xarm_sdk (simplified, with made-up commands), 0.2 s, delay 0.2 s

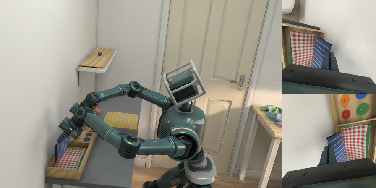R 670 32 972, 61 0 -80, -80 0 -61, 2. L 667 223 975, 61 1 -79, 79 1 61, 2. Base. Camera 247 1452 1752, 2 -93 -36, -99 -6 9
right.set_servo_cartesian([669.6, 32.5, 972.4, -142.7, 0.0, -90.0])
right.set_gripper_position(15)
left.set_servo_cartesian([666.9, 223.1, 974.6, 142.6, -0.1, 90.8])
left.set_gripper_position(15)
base.move(0.0, 0.0, 0.0)

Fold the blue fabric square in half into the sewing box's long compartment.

right.set_servo_cartesian([692.1, 32.4, 950.9, -142.2, -0.1, -90.0])
right.set_gripper_position(31)
left.set_servo_cartesian([689.7, 223.1, 953.3, 141.9, -0.1, 90.8])
left.set_gripper_position(22)
base.move(0.1, -0.2, 0.0)
